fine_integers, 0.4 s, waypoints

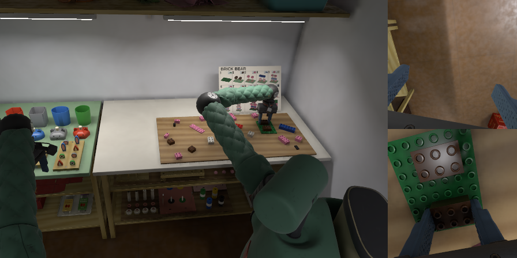R 71 -1064 33, 0 -1 -100, 96 28 0, 46. L 865 -50 326, 0 0 -100, 0 100 0, 110. Base. Camera 268 564 1071, 12 -81 -58, -98 -18 6
7112,-106425,3312,18799,25162,-105,4632,86484,-5044,32567,8,-31392,-16,11000,0,0,0

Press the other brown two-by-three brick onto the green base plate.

7149,-106557,3065,18888,25171,-39,6131,86499,-5313,32596,6,-31392,-56,11000,-3,12,3
